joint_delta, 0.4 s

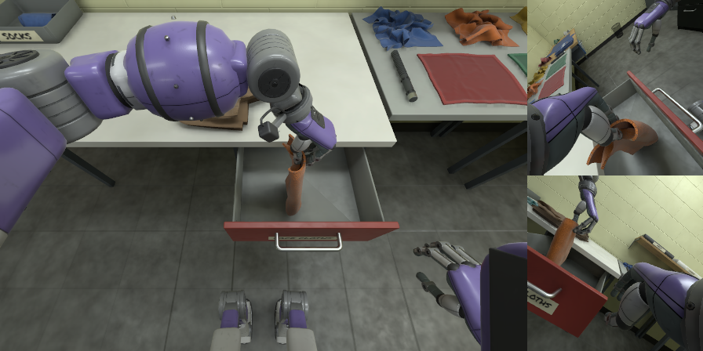R joints -34 99 -47 140 -82 -91 136, 194 -312 818, 47 0 -88, 88 0 47, 32, tips 15 24 124, 21 70 125, 4 70 125, -12 70 121. L joints 103 20 -86 106 79 -64 -7, 401 -86 872, 0 14 -99, 2 99 14, 2, tips 14 -37 124, 21 -53 126, 4 -56 124, -13 -49 122. Torso joints 392. Base. Head 0 62. Camera 163 0 1252, 47 0 -88, 0 -100 0

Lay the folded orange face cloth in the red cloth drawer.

R500500500500500500500499t500499500i500501500m500500500r500501500 L485419483428470501514498t507460478i498526487m501510495r500502499 B500500500
